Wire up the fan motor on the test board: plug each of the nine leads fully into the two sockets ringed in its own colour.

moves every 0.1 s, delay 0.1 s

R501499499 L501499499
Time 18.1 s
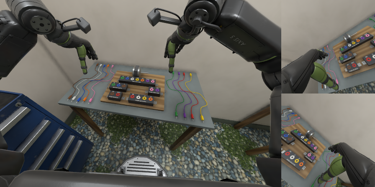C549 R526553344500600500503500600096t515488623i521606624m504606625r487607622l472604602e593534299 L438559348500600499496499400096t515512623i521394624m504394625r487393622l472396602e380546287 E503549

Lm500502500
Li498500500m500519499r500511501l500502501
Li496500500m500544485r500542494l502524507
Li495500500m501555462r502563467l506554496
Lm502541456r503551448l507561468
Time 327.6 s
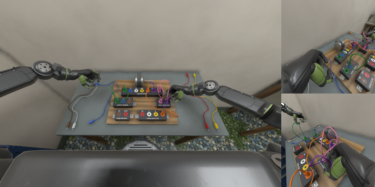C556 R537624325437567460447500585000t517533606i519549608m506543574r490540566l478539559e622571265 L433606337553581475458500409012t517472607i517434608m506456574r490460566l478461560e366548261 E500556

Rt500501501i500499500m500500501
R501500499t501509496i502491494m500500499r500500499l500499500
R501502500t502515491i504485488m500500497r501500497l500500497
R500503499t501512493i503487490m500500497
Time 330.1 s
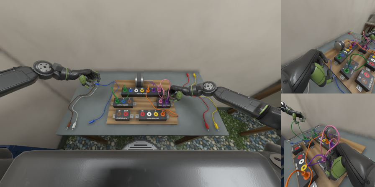C556 R536626326437567461447499585000t518536606i520547606m507543570r490541563l478539557e621573266 L433606337553581475458500409012t517472607i517434608m506456574r490460566l478461560e366549262 E500556

hold
hold
R500499499t500504499
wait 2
Rm500500501
Rt500501500i500503500m500500502r500500501l501500501
Rt499496500i498512501r500500502l501500502
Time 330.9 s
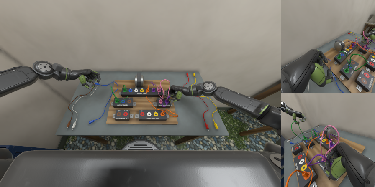C556 R536626326437567461447499585000t518536606i520548606m507543571r490541563l478539557e621573265 L433606337553581475458500409012t517472607i517434608m506456574r490460566l478461560e366548261 E500556

Rt500492501i498517501m500500502
Rt500492501i498515501m500500502r500500502l500500502
Rr500499501
Rr500499501
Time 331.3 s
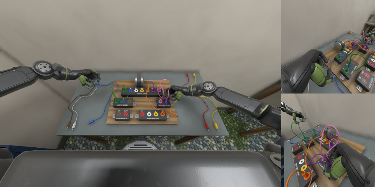C556 R536626326437567461447499585011t518528607i518565608m507543573r490541565l479539559e621573265 L433606337553581475458500409012t517472607i517434608m506456574r490460566l478461560e366548261 E500556

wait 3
R501499499
R502498500501499499500
R505496502501498497500
R510492505503497494500
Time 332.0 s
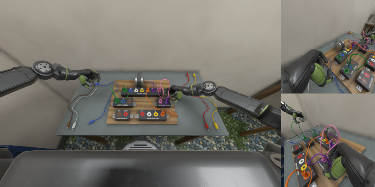C556 R536625326438568461446499584013t518527607i518567608m507543574r490540566l479539560e621573265 L433606337553581475458500409012t517472607i517434608m506456574r490460566l478461560e366548261 E500556

R516487509506495490500
R521481513509492486500
R525476516512490483500
R524468517513489482500
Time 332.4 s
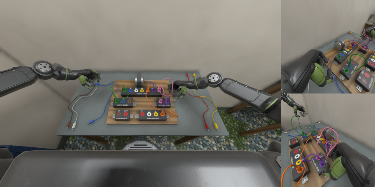C556 R545620332454581464438500579013t518527607i518567608m507543574r490540566l479539560e622569267 L433606337553581475458500409012t517472607i517434608m506456574r490460566l478461560e366548261 E500556

R522462518514489483500
R522459523514489484500
R524461529514490485500
R527469536514490486500e492488520
